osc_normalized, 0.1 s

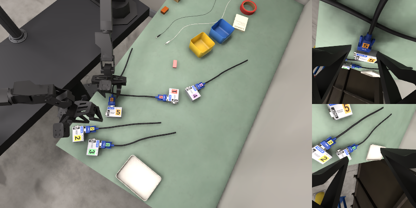R 461 -90 201, 51 15 -85, 70 51 50, 66. L 386 57 50, 31 -40 -86, 79 61 0, 52. Camera 732 -132 992, -16 30 -94, 78 63 7

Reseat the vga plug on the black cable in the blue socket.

[0.000, 0.000, 0.000, 0.000, 0.000, 0.000, -0.99, 0.006, -0.010, -0.048, 0.000, -0.004, 0.000, -0.58]
